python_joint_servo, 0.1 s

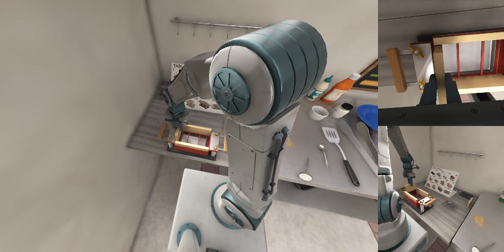R joints -53 15 -9 122 2 42 44, 349 285 171, 2 0 -100, -3 -100 0, 13. Torso joints 539. Base. Camera -5 164 719, 56 11 -82, 19 -98 0
arm.servo_j([-0.929, 0.269, -0.161, 2.128, 0.041, 0.731, 0.773])
arm.gripper.move(0.013)
torso.move(0.539)
base.move(0.000, 0.000, 0.000)

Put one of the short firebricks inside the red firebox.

arm.servo_j([-0.895, 0.315, -0.144, 2.138, 0.090, 0.678, 0.718])
arm.gripper.move(0.000)
